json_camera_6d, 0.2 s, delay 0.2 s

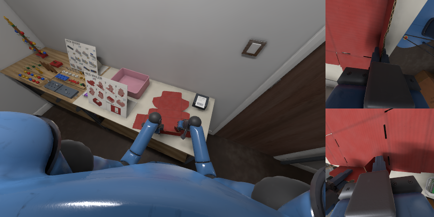R 122 156 851, -32 33 89, 92 33 21, 0. L -34 175 832, 5 53 85, -16 84 -51, 7. Base. Camera 848, 0 -54 -84
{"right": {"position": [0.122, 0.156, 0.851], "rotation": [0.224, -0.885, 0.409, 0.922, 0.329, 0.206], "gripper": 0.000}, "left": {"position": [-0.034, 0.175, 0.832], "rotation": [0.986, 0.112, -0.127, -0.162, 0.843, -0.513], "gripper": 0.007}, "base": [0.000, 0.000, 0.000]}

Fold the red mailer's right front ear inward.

{"right": {"position": [0.160, 0.121, 0.860], "rotation": [0.230, -0.882, 0.411, 0.905, 0.349, 0.243], "gripper": 0.000}, "left": {"position": [-0.037, 0.167, 0.820], "rotation": [0.981, 0.068, -0.180, -0.154, 0.841, -0.518], "gripper": 0.000}, "base": [0.000, 0.000, 0.000]}
